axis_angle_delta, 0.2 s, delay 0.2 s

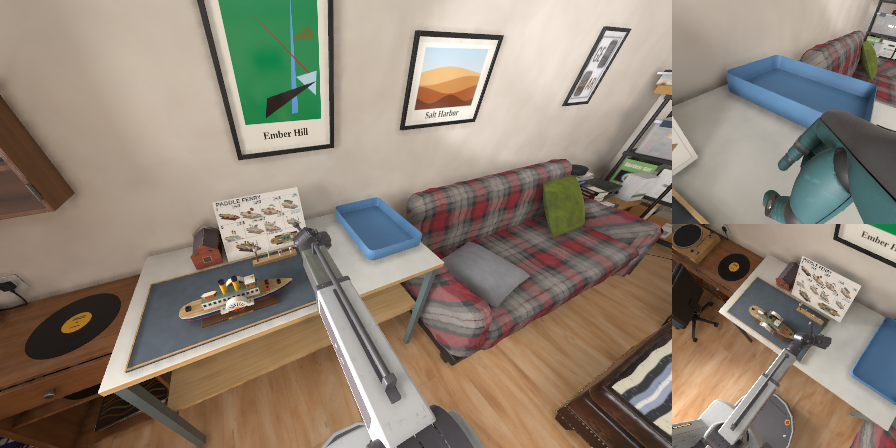R 809 -31 130, 48 13 -87, 30 -95 2, 10, tips 15 27 122, 15 68 123, 6 36 87, -9 31 78, -18 32 70. Base. Camera 37 143 812, 77 -26 -58, -32 -95 0

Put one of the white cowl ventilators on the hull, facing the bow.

position: 3.0 7.5 -2.2; rotation: 0.21 -0.70 -0.68 12.1; gripper: 1.0; thumb: 0.0 0.0 0.0; index: -0.1 0.0 0.0; middle: 0.0 0.0 0.0; ring: -0.1 0.0 -0.1; little: 0.0 0.0 -0.1
base: 0.0 0.0 0.0
